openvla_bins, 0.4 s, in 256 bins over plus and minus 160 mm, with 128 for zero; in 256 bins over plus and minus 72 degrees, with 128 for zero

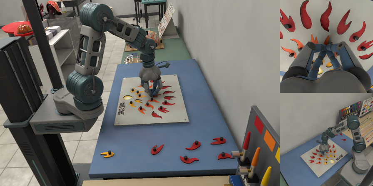R 67 -4 1133, 15 83 54, -49 53 -69, 6, tips 0 -12 157, 13 0 157, 0 13 158, -12 0 157. Base. Camera 642, -9 -84 -53

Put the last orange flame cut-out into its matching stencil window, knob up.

128 129 129 128 128 128 0 128 128 128 128 128 128 128 128 128 128 128 128 128 128 128
